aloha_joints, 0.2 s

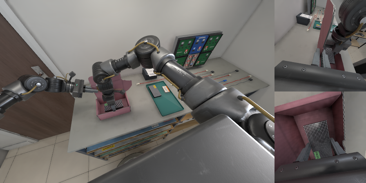R joints 95 -2 -113 84 -68 8 91, 513 -11 51, -1 0 -100, -100 8 1, 63. L joints 77 32 -81 78 -47 36 48, 590 62 160, -11 -88 -47, -99 13 0, 6. Torso joints 752. Base. Camera 122 -31 605, 60 -25 -76, -39 -92 0
[1.336, 0.556, -1.417, 1.363, -0.817, 0.628, 0.843, 0.05, 1.663, -0.029, -1.969, 1.463, -1.185, 0.143, 1.580, 0.58, 0.752, 0.000, 0.000, 0.000]

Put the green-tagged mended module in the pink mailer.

[1.336, 0.556, -1.417, 1.364, -0.817, 0.627, 0.843, 0.00, 1.613, -0.033, -1.991, 1.441, -1.156, 0.094, 1.565, 0.51, 0.752, 0.000, 0.000, 0.000]
